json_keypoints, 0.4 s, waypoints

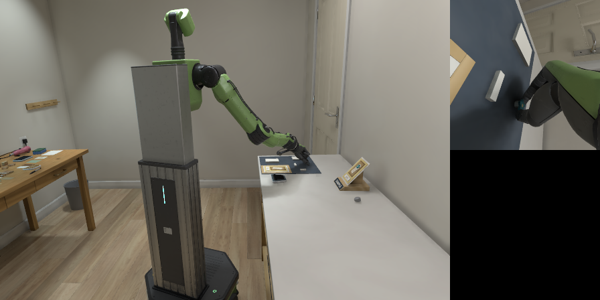R 487 -554 16, 7 -64 -77, 100 7 3, 5, tips 15 31 124, 16 57 125, 7 44 71, -10 41 63. Base. Camera -1149 -761 561, 88 40 -27, 40 -92 -4
{"arm": {"points": [479.4, -477.9, 108.6, 475.0, -555.1, 16.0, 499.6, -553.4, 16.6], "thumb": [15.1, 30.8, 124.2], "index": [15.9, 57.4, 125.3], "middle": [6.5, 43.5, 71.1], "ring": [-10.0, 40.6, 62.8]}, "base": [0.0, 0.0, 0.000]}

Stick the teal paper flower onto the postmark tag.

{"arm": {"points": [473.1, -467.7, 150.5, 468.8, -544.9, 58.2, 489.3, -544.1, 58.9], "thumb": [15.3, 33.8, 123.5], "index": [16.0, 54.2, 124.2], "middle": [6.5, 43.3, 71.5], "ring": [-10.0, 40.1, 62.7]}}
